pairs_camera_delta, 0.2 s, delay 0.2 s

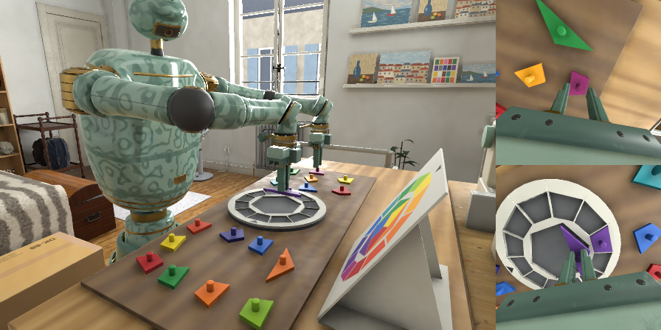R 101 61 849, 0 97 26, 58 -22 79, 11. L 266 -6 1135, 1 97 26, 46 -23 86, 32. Base. Camera 1143, -1 -96 -26

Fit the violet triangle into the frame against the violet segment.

R: position x=-1 y=+15 z=+4 rotation rx=-0.4 ry=+0.1 rz=-0.6 grip=-11 | L: position x=+1 y=+16 z=+5 rotation rx=+0.0 ry=-0.1 rz=+0.0 | base forward=+0 left=+0 turn_left=+0.0
